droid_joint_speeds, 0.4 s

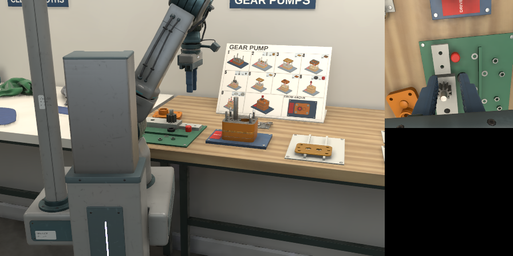R joints -85 -29 -92 111 -31 71 113, 423 -179 154, 0 0 -100, -95 30 0, 28. Torso joints 447. Camera -1068 -212 492, 95 2 -31, 2 -100 -1

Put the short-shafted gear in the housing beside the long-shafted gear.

[-0.69, -0.06, -0.37, 0.09, -0.10, -0.26, 0.45, 0.74, 0.000]
